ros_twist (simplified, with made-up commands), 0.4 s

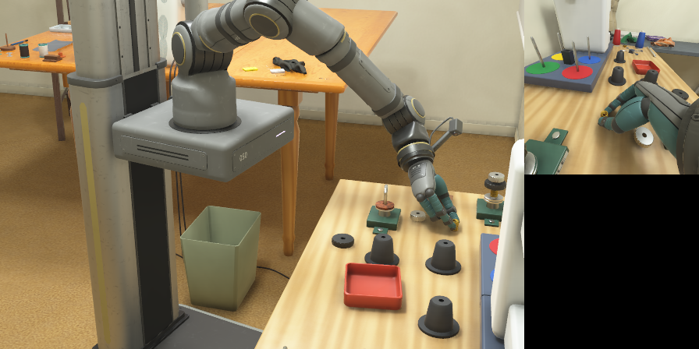R 596 -61 16, 64 1 -77, 0 -100 0, 4, tips 14 26 105, 14 48 106, 6 38 53. Base. Camera 842 -1147 544, -45 80 -38, 87 49 0

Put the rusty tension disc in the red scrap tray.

twist: {linear: {x: 0.000, y: 0.000, z: 0.000}, angular: {x: 0.00, y: 0.00, z: 0.00}}
gripper: {position: 0.057}
thumb: {thumb_x: -0.003, thumb_y: -0.086, thumb_z: -0.004}
index: {index_x: -0.002, index_y: 0.090, index_z: -0.003}
middle: {middle_x: -0.002, middle_y: 0.000, middle_z: 0.018}
cmd_vel: {linear: {x: 0.000, y: 0.000}, angular: {z: 0.000}}
